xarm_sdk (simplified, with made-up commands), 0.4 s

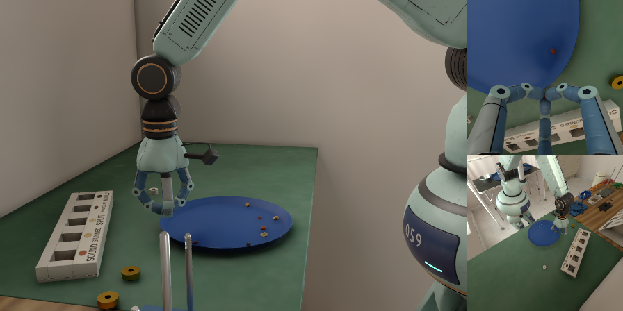R 494 -154 51, -2 -3 -100, 83 55 -3, 4, tips 0 -11 132, 8 4 132, -9 5 132. Base. Camera 523 631 363, -19 -95 -25, -98 20 0
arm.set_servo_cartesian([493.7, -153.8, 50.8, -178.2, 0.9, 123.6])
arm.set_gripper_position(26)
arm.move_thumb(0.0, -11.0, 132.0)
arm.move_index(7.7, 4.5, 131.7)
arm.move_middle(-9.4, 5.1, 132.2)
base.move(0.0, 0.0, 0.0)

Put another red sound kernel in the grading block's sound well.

arm.set_servo_cartesian([579.4, -111.7, 49.9, -179.5, 0.5, 137.7])
arm.set_gripper_position(0)
arm.move_thumb(0.0, -7.1, 129.0)
arm.move_index(6.1, 3.1, 130.0)
arm.move_middle(-5.4, 1.1, 128.3)
base.move(-0.1, 0.0, 0.0)
